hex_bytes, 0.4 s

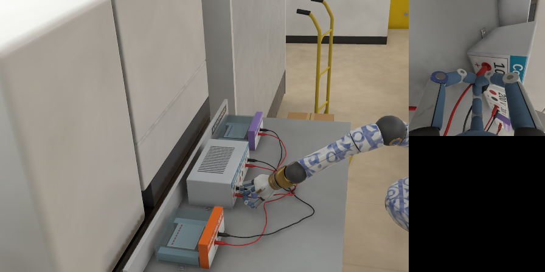R 66 1066 1531, -71 59 38, -11 -63 77, 0, tips 0 -9 133, 3 3 129, -10 6 133. Base. Camera 1109, -3 47 88, 100 7 0

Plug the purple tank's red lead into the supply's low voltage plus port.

84B8308508107E17F5DE1800800800800800800800800800800800800
